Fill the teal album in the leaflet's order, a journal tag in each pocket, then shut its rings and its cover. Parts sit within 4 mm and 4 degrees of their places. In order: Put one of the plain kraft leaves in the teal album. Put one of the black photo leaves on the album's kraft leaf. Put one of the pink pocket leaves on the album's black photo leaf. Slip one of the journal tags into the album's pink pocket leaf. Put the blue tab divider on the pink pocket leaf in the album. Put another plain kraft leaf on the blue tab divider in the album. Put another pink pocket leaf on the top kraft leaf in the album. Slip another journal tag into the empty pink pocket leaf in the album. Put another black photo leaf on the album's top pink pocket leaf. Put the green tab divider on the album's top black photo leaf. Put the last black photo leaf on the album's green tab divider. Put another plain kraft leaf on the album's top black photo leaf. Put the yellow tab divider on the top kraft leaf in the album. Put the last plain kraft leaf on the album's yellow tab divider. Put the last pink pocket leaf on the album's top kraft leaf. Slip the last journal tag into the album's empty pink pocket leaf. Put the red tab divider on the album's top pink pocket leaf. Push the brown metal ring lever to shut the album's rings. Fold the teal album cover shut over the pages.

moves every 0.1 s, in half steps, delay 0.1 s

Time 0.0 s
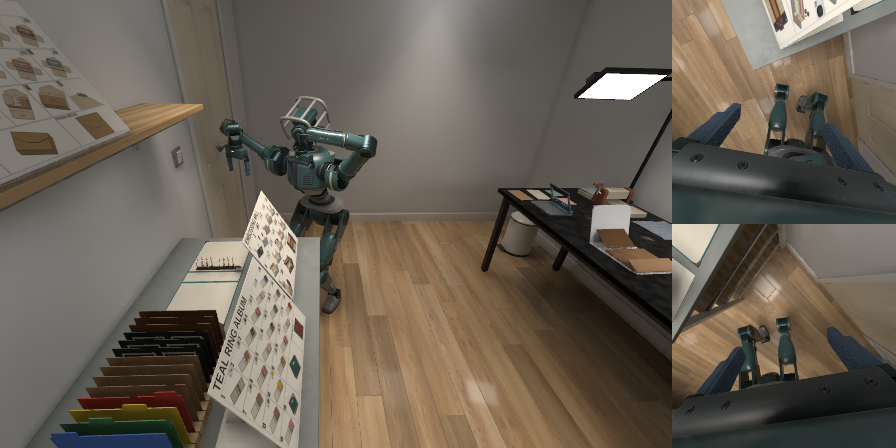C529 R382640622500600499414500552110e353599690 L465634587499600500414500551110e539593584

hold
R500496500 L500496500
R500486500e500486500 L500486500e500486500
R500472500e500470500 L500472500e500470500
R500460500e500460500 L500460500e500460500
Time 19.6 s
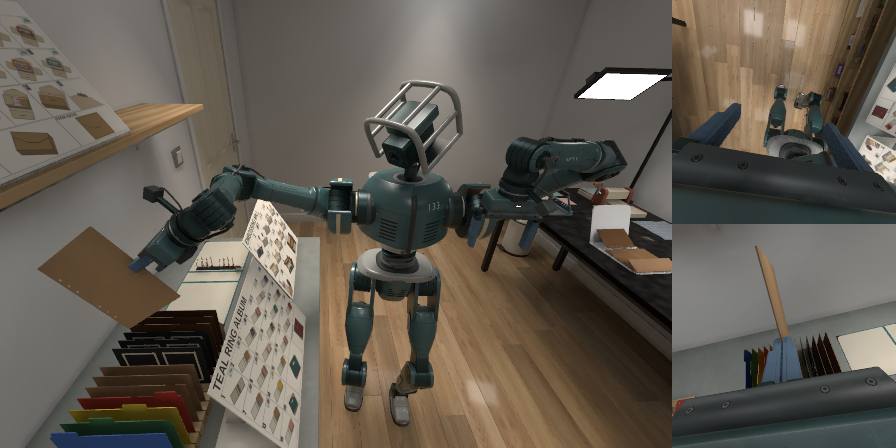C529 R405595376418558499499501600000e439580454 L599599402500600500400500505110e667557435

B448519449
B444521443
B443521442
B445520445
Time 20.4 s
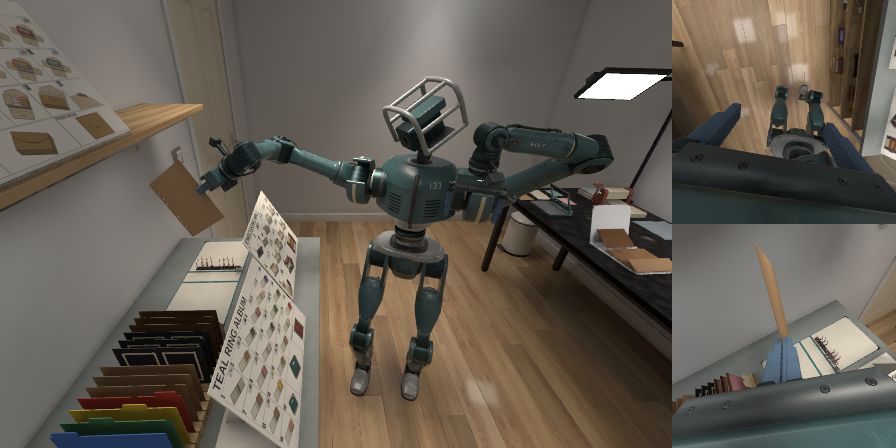C529 R404594468421557522528502596000e457580530 L596598436499600499406500535110e670557446

B495501494
B499495496
B498489491
B495484485
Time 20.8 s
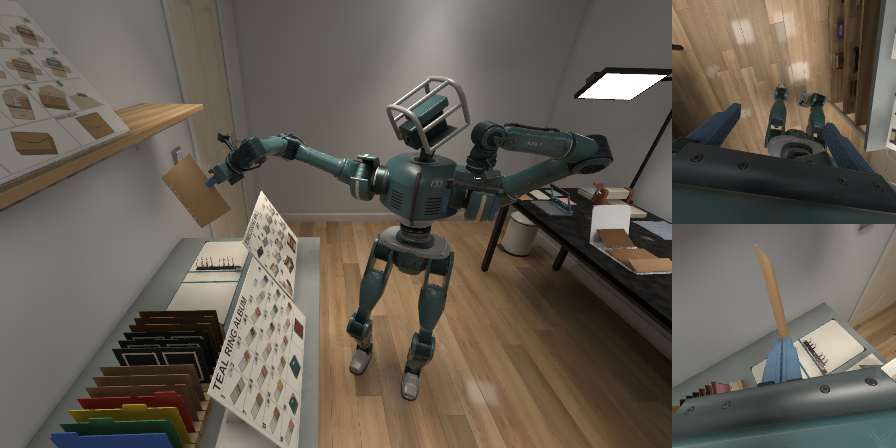C529 R403594474422557525531501595000e457580535 L595599438499600500407499537110e668557446

B492479479
B490475475
B488471471
B487468468
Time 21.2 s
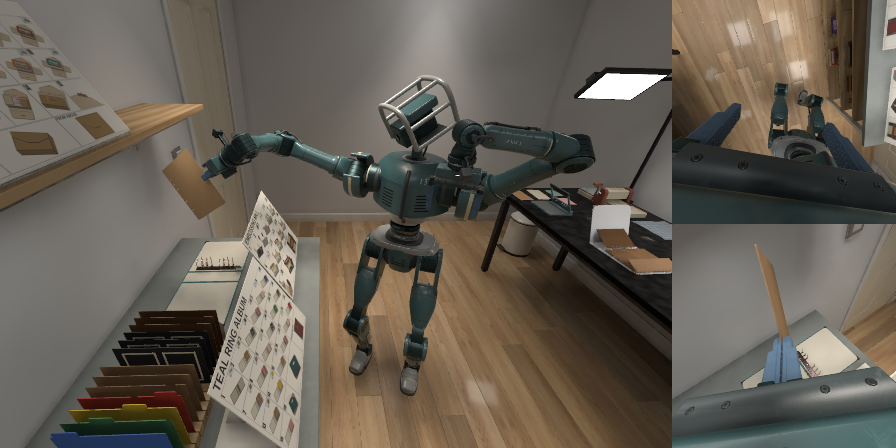C529 R392594494424557530537501593000e449580552 L581599444499600500410499543110e654557448

B486466465
B486465464
B486464464
B487464465
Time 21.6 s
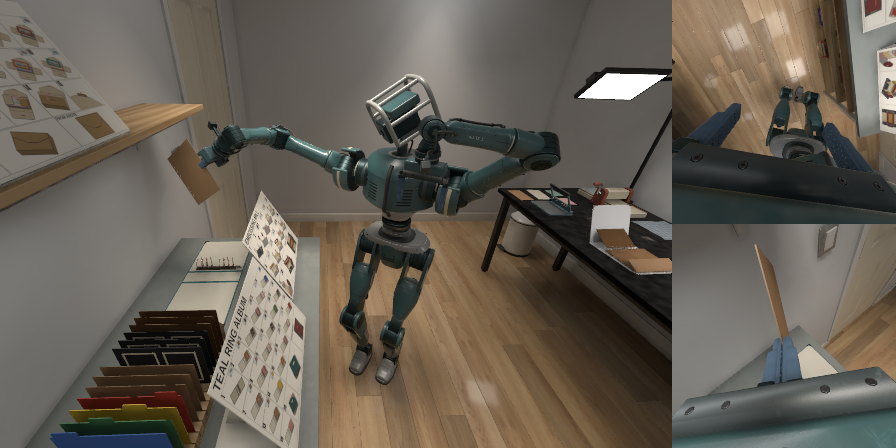C529 R379594526427558537547501588000e441580578 L561599457499600500415499552110e633557453

B487466466
B488468467
B489470470
B490474474
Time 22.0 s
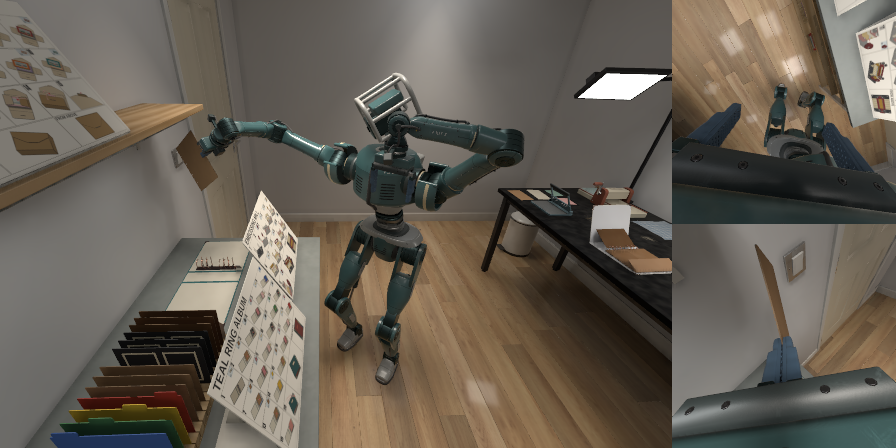C529 R368594558431558545555501583000e436580603 L543599471499600500420500561110e615557460

B492479478
B494483483
B496488488
B497494494
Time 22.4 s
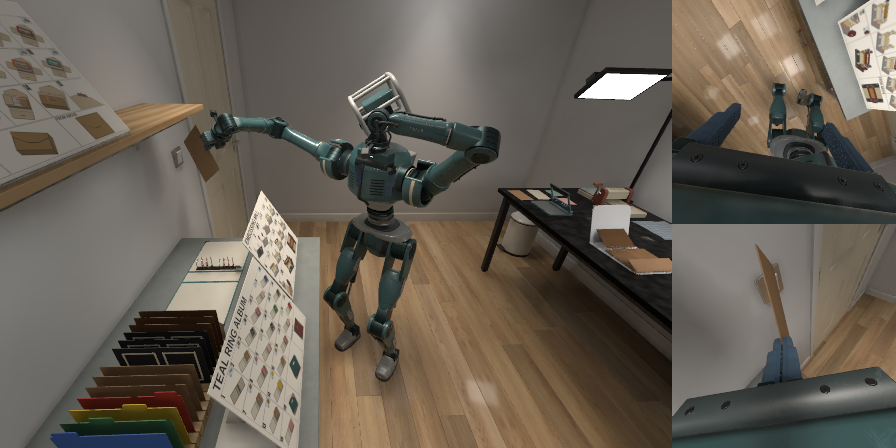C529 R364594578434558549560501580000e435580616 L533598480499600500424500565110e605557464

hold
hold
hold
hold
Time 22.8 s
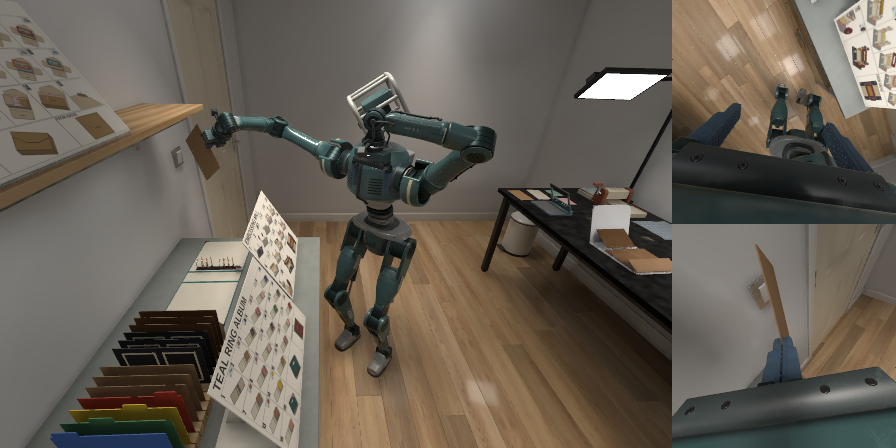C529 R364594580435557549561501579000e435580617 L533599481499600500425499566110e605557464

hold
hold
hold
hold
hold
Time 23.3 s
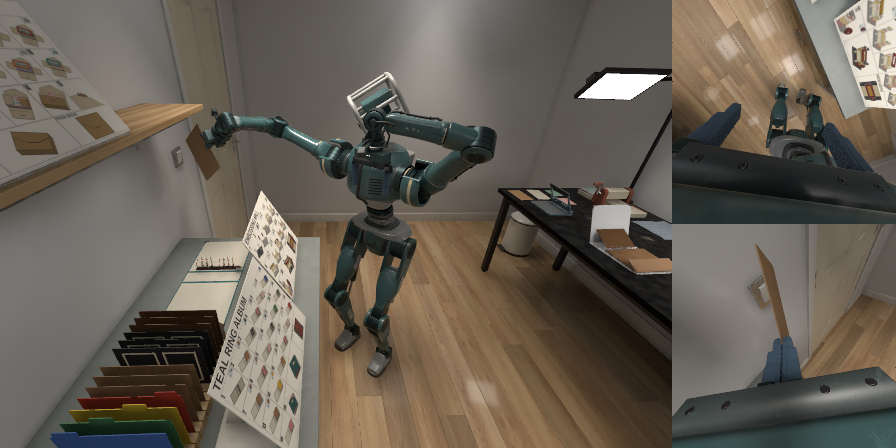C529 R364594580435558549561501579000e435580617 L532599481499600500425499566110e605557464

E509501
E533501
E565502
E591502
E600503
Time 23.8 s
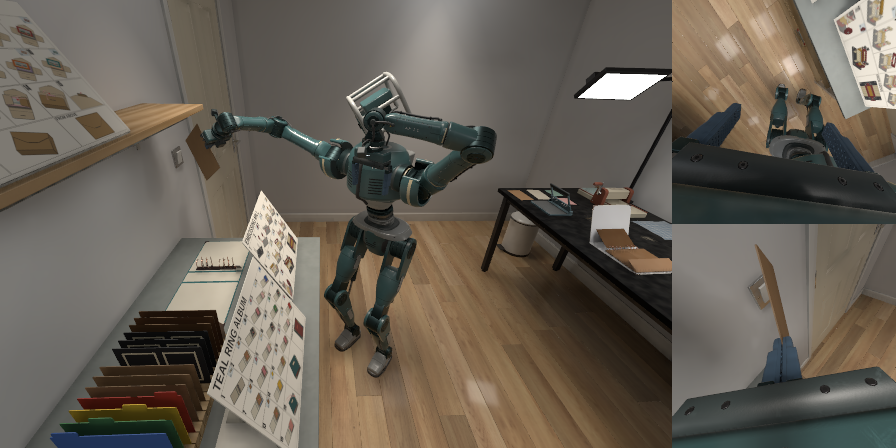C529 R364594580435558549561501579000e435580617 L532599481499600500425499566110e605557464

E587502
E556502
hold
hold
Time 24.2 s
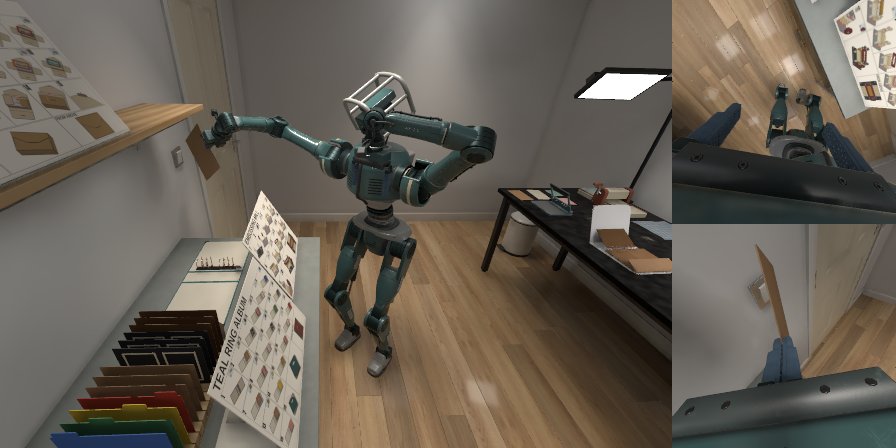C529 R364594580435558549561501579000e435580617 L532599481499600500425499566110e605557464

hold
hold
hold
hold
R502504497492502502500
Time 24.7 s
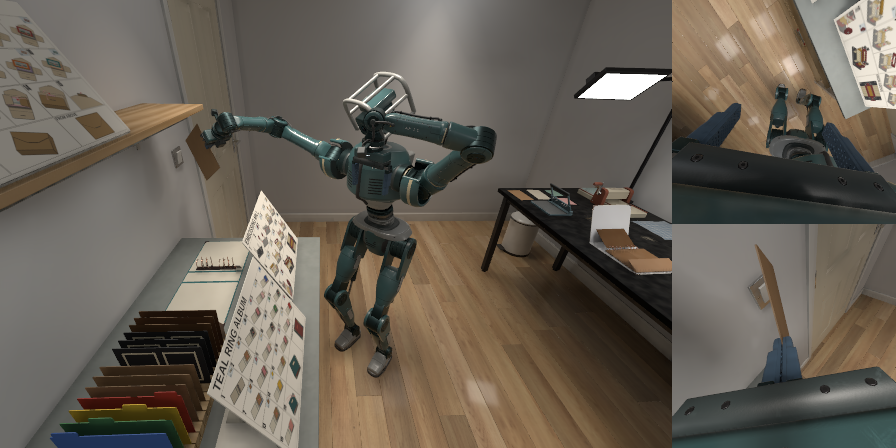C529 R364594580435558549561501579000e435580617 L532599481499600500425499566110e605557464

R501510494479506504500
R503520488463510508500
R503526483452512511500
R503530479443514511500
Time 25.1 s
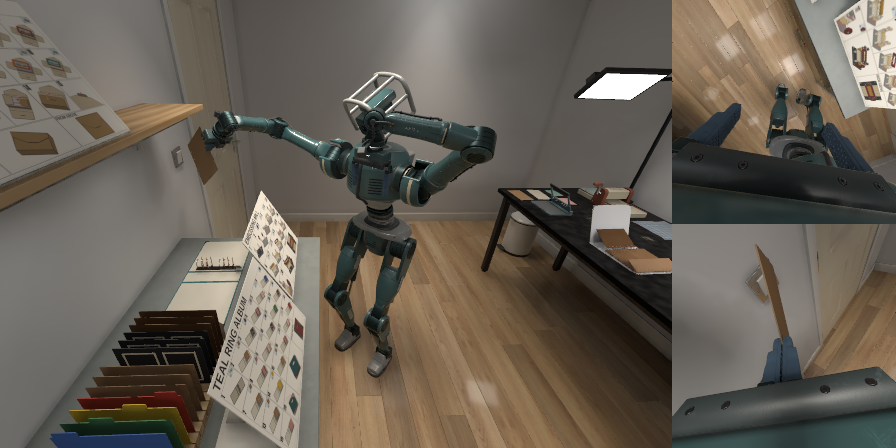C529 R364598577434565538565524572000e435584620 L532599481499600500425499566110e605557464

R503530479438518507500
R504530477437520505500
R506532478439522501500
R506532478439522497500
